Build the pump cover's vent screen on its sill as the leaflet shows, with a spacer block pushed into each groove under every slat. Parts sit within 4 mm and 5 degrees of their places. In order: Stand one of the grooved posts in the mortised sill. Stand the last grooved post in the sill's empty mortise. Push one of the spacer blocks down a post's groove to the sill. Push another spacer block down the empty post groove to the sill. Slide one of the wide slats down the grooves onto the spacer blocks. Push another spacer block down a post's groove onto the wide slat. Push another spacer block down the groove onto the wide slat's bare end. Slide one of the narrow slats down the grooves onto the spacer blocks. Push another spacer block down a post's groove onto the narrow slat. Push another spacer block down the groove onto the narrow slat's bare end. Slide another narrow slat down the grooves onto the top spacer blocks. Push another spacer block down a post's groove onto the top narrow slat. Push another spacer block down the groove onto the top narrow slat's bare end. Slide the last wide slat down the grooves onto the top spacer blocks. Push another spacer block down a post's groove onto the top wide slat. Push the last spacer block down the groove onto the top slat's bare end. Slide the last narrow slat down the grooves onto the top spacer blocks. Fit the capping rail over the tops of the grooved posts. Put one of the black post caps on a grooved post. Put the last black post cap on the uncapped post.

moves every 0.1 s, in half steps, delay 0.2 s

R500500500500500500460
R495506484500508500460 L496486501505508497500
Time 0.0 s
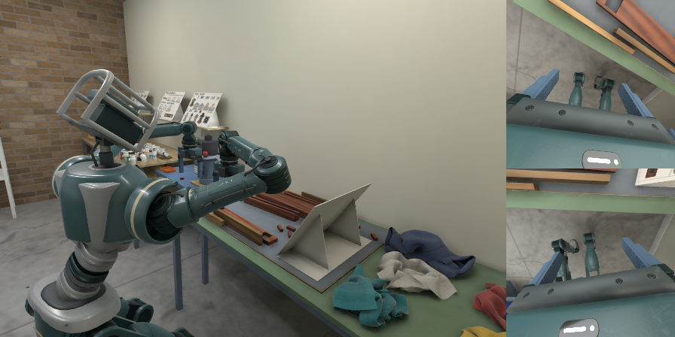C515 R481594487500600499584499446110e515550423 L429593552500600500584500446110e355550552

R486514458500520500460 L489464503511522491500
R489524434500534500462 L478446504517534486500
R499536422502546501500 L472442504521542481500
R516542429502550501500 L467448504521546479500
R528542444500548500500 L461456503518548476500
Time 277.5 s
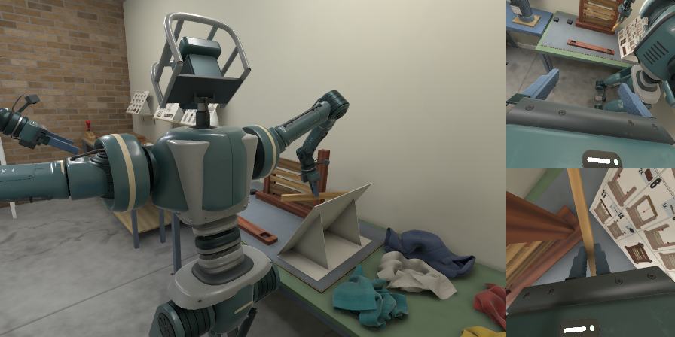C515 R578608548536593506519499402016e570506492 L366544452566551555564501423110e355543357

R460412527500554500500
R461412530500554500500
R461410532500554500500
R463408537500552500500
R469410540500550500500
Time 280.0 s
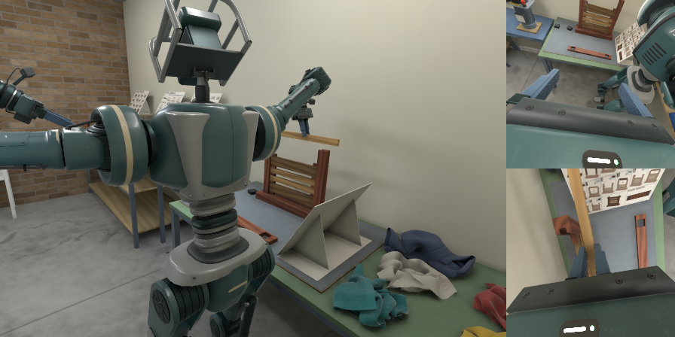C515 R566543571525593474427501432016e558485511 L366525452566551555564501423110e355527357

hold
hold
hold
hold
B504500500
B516500500
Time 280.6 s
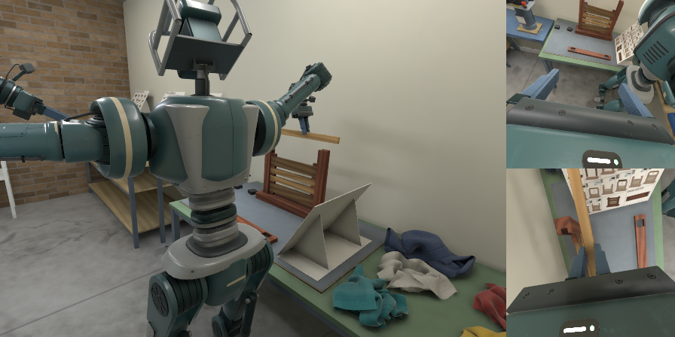C515 R566542571525593474427501432016e558482511 L366523452566551555564501423110e355523357

B532501501
L494504506 B541501501
B540501500
B527500500
hold
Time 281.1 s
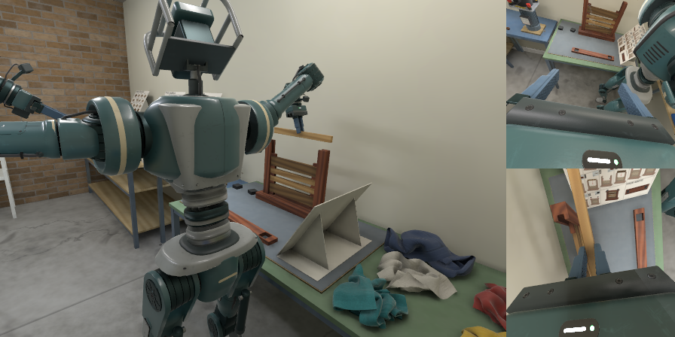C515 R558542580525593475427501431016e550482519 L358523460566551555564501423110e348523365

hold
hold
L498500499
hold
hold
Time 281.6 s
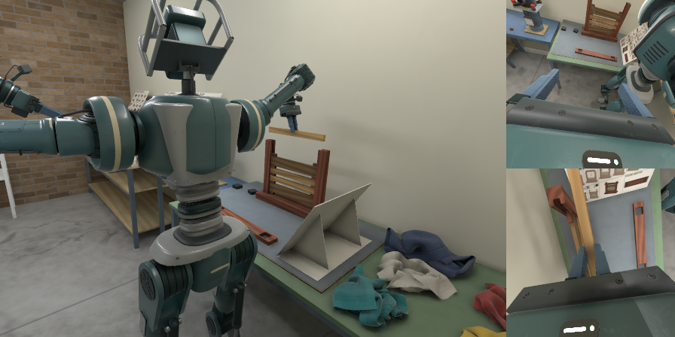C515 R554542584525593475427501431016e546482524 L354523464566551555564501423110e343523370

hold
hold
hold
R503504518509500492500
R506508535518500483500
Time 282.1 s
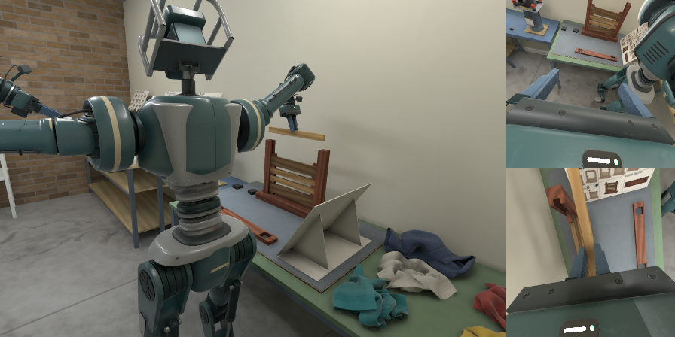C515 R553542585525593474427501431016e546482524 L354523465566551555564501423110e343523370

R508512549527500475500
R511514558532500472500
R511516560532500472500
R511518554529500473500
R508526536521500481500
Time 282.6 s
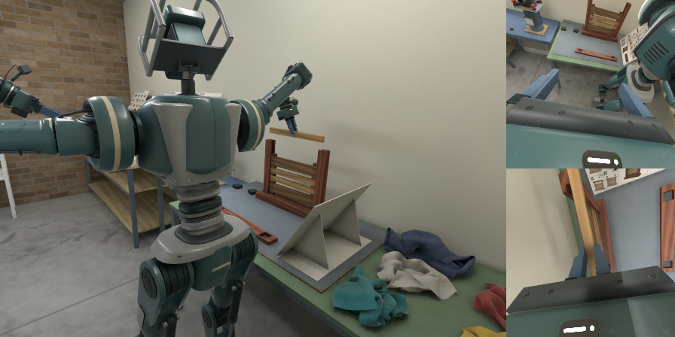C515 R555544594541591491430525434016e543481526 L354523465566551555564501423110e343523370

R502534520511500491500
R502534507
R502528501501500498500
R504516495
R505506491
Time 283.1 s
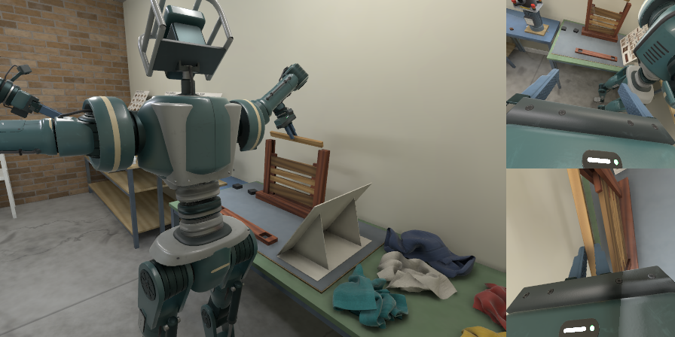C515 R557552603553585505435545439016e541482531 L354523465566551555564501423110e343523370

R504502495499500497500
R501506498495500496500
R494508498492500500500
R490504497489500507500
R494502498484500518500
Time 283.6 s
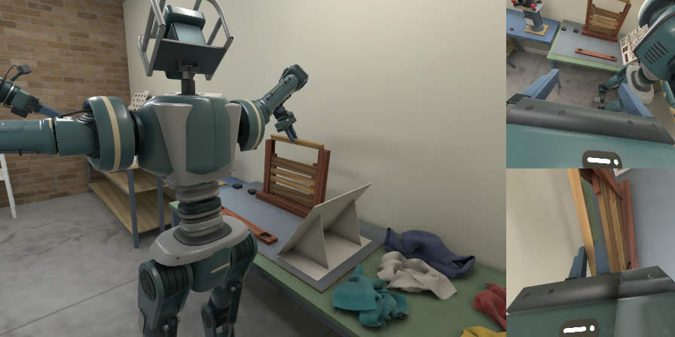C515 R558555602555584503436545438016e541482531 L354523465566551555564501423110e343523370

R499504502478500524500
R504506508475500526500
R506510508475500526500
R506516506478500524500
R506520506479500521500
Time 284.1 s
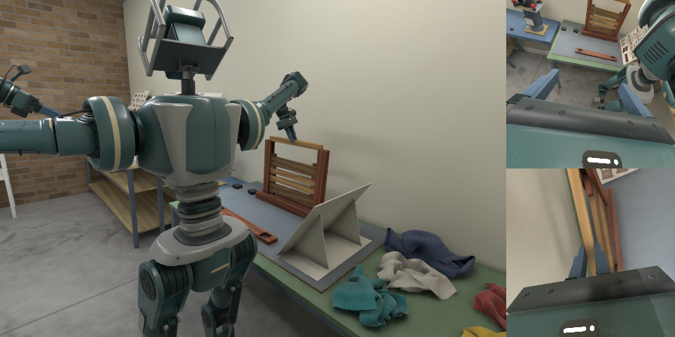C515 R557556602540591488430523432016e542489536 L354523465566551555564501423110e343523370

R505514504488500513500
R502506501
R498498499500500500500
hold
hold
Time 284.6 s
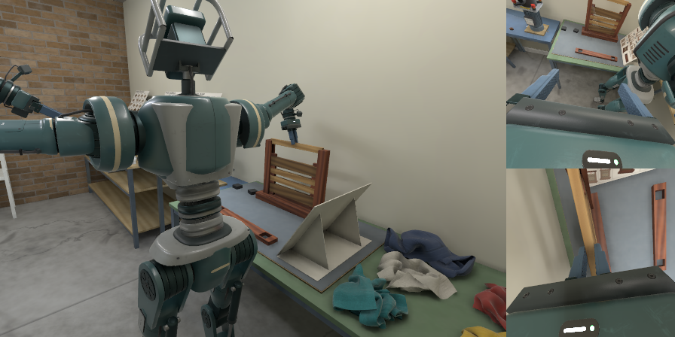C515 R558560604525593475428501431016e541499543 L354523465566551555564501423110e343523370

hold
R500526500
R500550500
R502556501
R502546501
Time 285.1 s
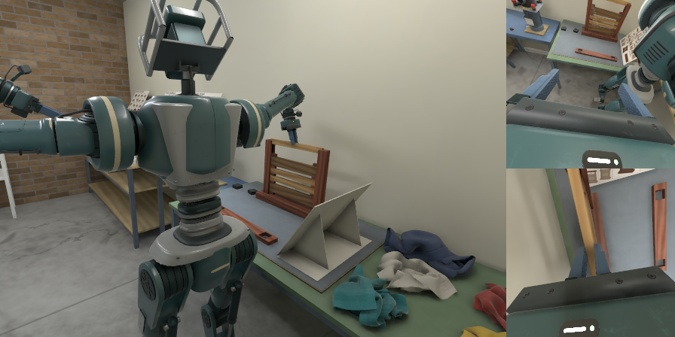C515 R558562604526593475428501431016e541500543 L354523465566551555564501423110e343523370

R500534500
R500524500
R500512500
hold
hold
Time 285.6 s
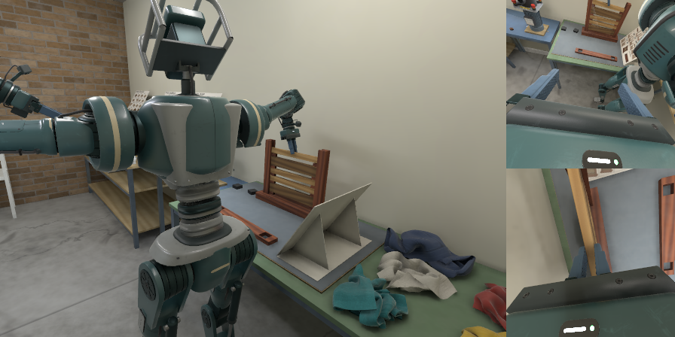C515 R558574604526593474428501431016e542505545 L354523465566551555564501423110e343523370

R500508500
R500514500
hold
R500514500
hold
hold
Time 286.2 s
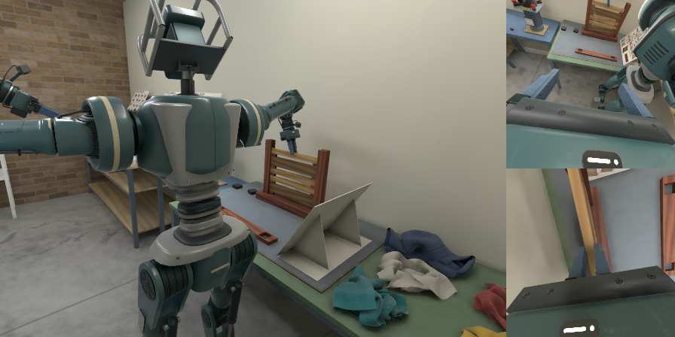C515 R558574604526593475428502431016e542506545 L353523464566551555564501423110e343523370

R500508500
R500502500499500502519
hold
R500500500
hold
R500494500
R497476503
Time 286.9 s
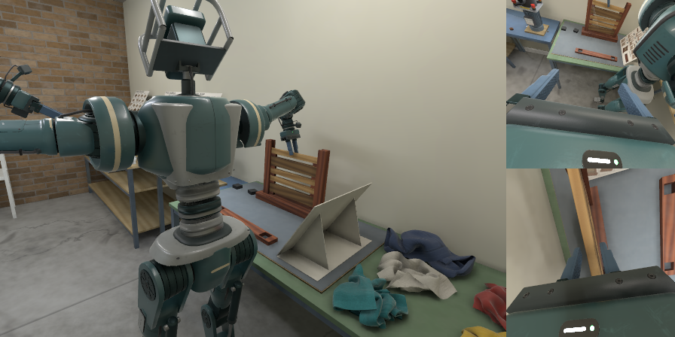C515 R558574604526593475428501431035e542505545 L354523465566551555564501423110e343523370

R492452506
R476434503
R459434496501500503500
R438466477503502503500
R423506457505502504540
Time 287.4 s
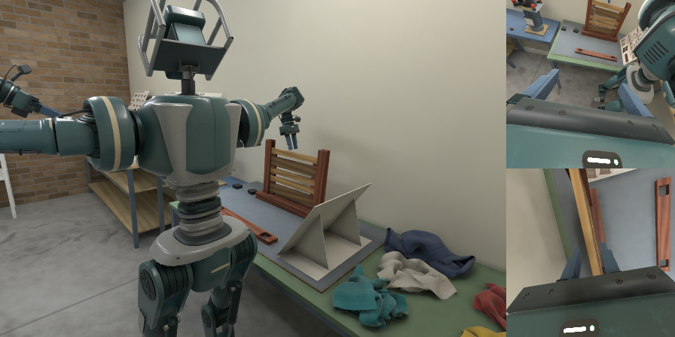C515 R556565604526593475428501431035e541501544 L354523465566551555564501423110e343523370

R424540447506502506540
R434558444506502508537
R440568444506502508500
R442572444506502508500
R444572445508500509500
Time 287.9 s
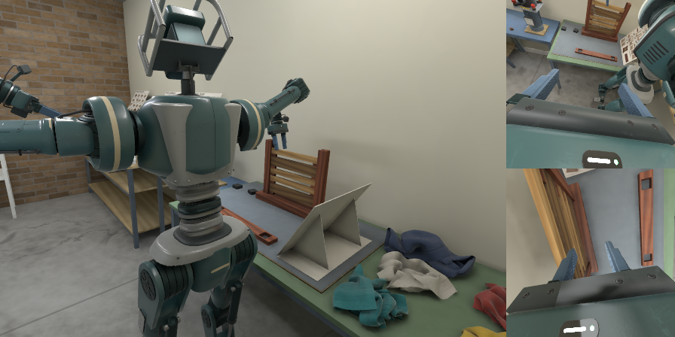C515 R539566595522595479427502432053e545494536 L354523465566551555564501423110e343523370

R444572445508500507500
R443570447508502507500
R444570445508502509500
R444570445508502509500
R442570444508502509500
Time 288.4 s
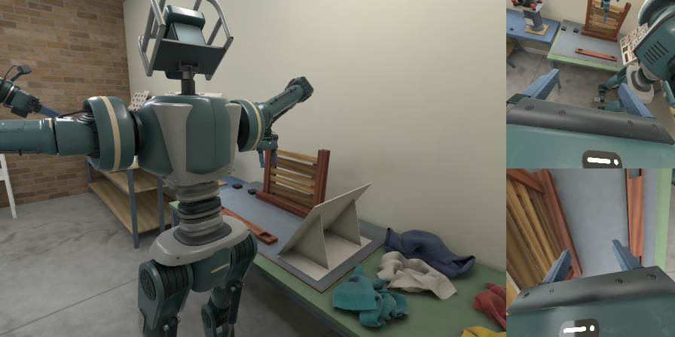C515 R523588579515598487426503433077e547493533 L354523465566551555564501423110e343523370

R442570444508502509500
R443568442508500509500
R445566441506500506500
R448566438506502506500
R452566431506502506500
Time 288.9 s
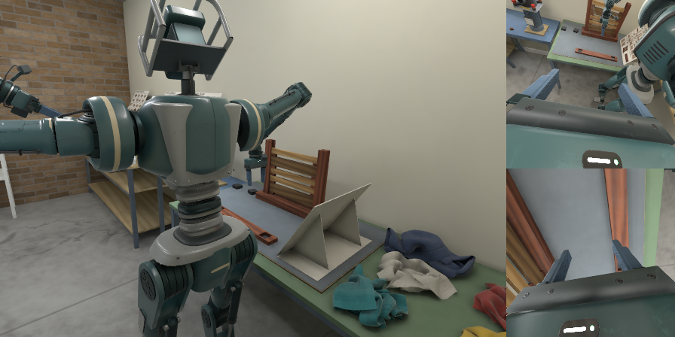C515 R507607564508600494425502434077e547499538 L354523465566551555564501423110e343523370

R459564431506502506500
R471566445
R480570462501500503500
R485574489
R484574510
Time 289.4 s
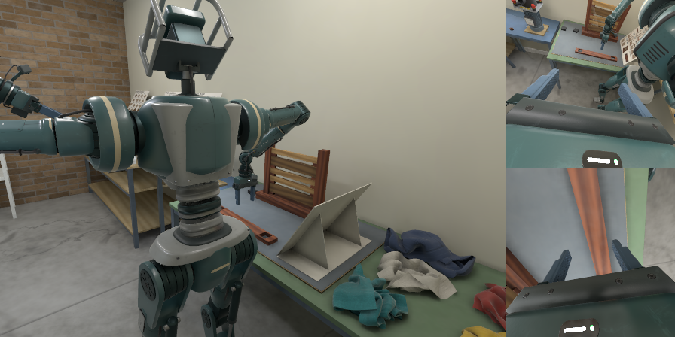C515 R496625547503600500424502434077e548519542 L354523465566551555564501423110e343523370

R487562515
R490546513502500501500
R496524507
hold
R500500500
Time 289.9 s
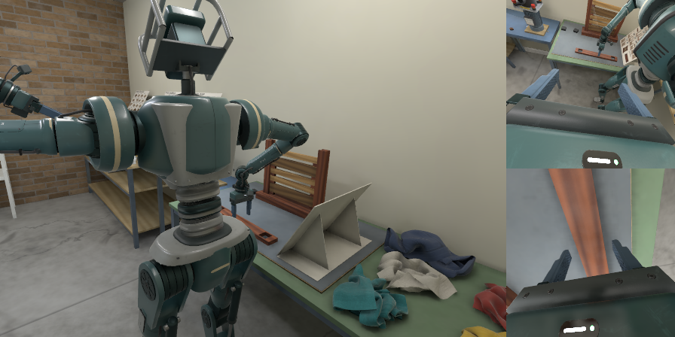C515 R492643547502600500425502434077e548541541 L354523465566551555564501423110e343523370

hold
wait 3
R498518506
R495536511
R493540510
R493532510
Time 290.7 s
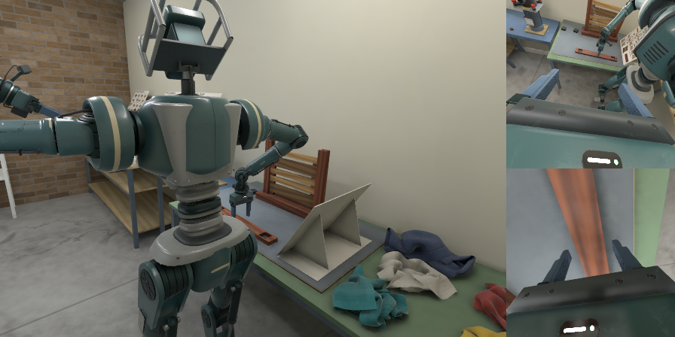C515 R492645548502600501425502434077e548543541 L354523465566551555564501423110e343523370

R494518505
R497506501
hold
R502500501500500500460
R500500500500500500460
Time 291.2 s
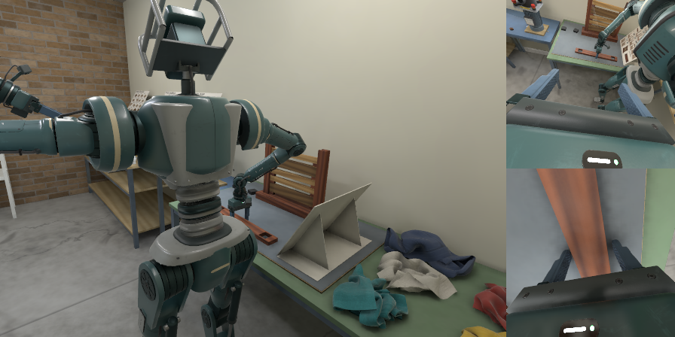C515 R490652550502600500425502434077e546551539 L354523465566551555564501423110e343523370

R500500500500500500460
R500500500500500500460
R500500500500500500490
R500500500500500500490
R500500500500500500490
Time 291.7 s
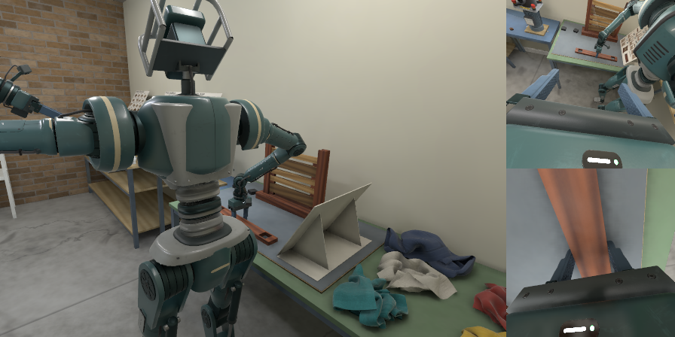C515 R490652550502600500425502434058e546550539 L354523465566551555564501423110e343523370

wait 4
R501476503
R505450506
R515430519
R530422530
R540416540
R541414542500498500500
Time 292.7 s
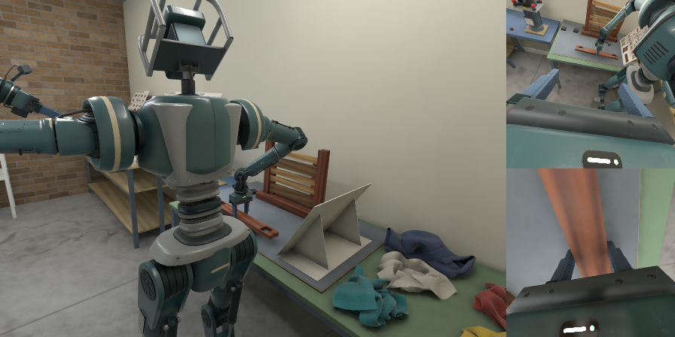C515 R492643552502600501425502434058e548542541 L354523465566551555564501423110e343523370

R544412541
R544412539
R548412536
R548412536501498498500e494408467
R546412533
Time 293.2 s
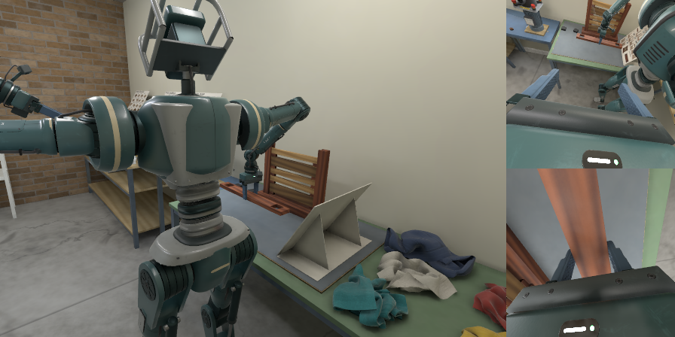C515 R503620562502600500425502434058e547510541 L354523465566551555564501423110e343523370

R546410533
R549410530
R547410529500498500500
R547410529
R546412527
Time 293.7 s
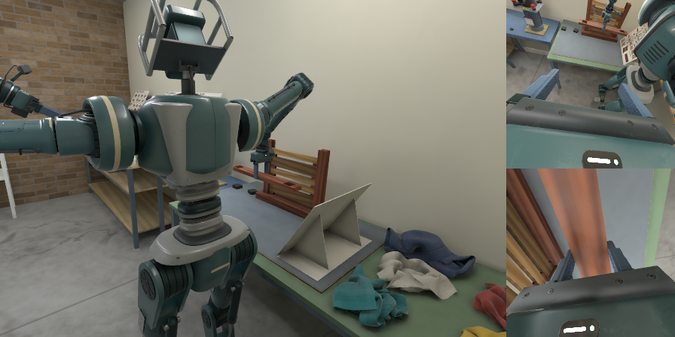C515 R516596571503600500426502433058e547488530 L354523465566551555564501423110e343523370

R549410526
R552412522500498500500
R558414522
R559416518
R558422516500500500500
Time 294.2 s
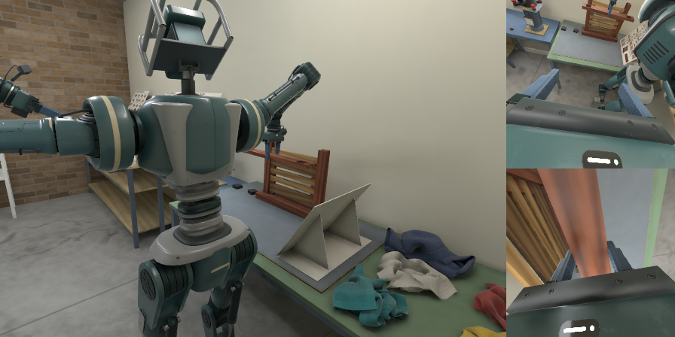C515 R529572578503600499427502432058e550481517 L354523465566551555564501423110e343523370

R557428513
R545444510
R532462506
R516480503
hold
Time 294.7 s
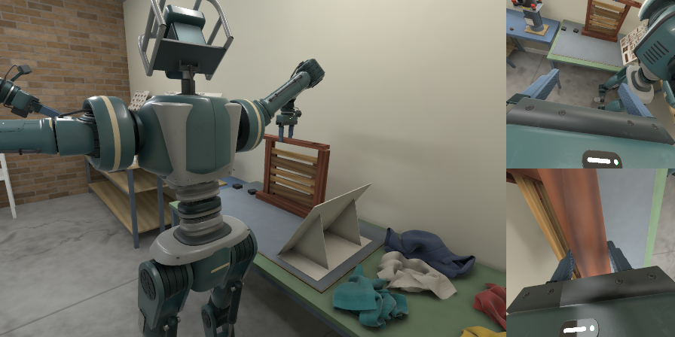C515 R544553582502600499427501432058e551479510 L354523465566551555564501423110e343523370

hold
hold
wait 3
R516498530508500494500
R533498561517500486500
R543500583523500480500
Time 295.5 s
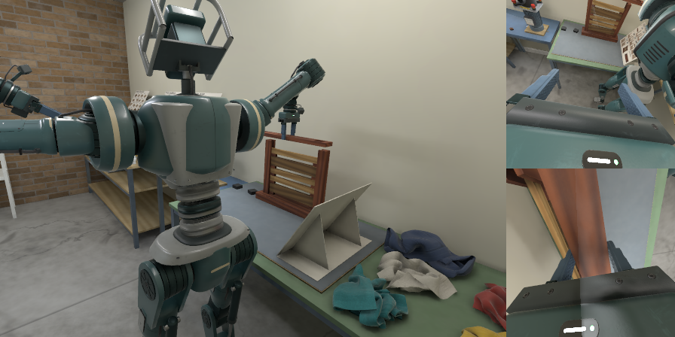C515 R546551582502600499427501432058e552479510 L354523465566551555564501423110e343523370

R547502586524500478500
R536516566520500483500
R522532538514500490500
R510534516
R503528503
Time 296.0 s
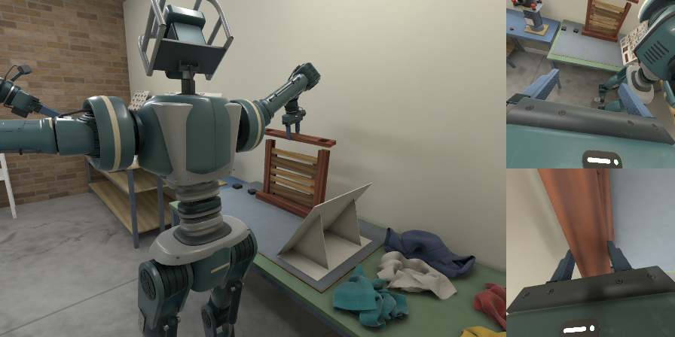C515 R556553601517597517429524434058e550482519 L354523465566551555564501423110e343523370

R500516500
R501506498
R500504500499500497500
R500506500495500496500
R503504503
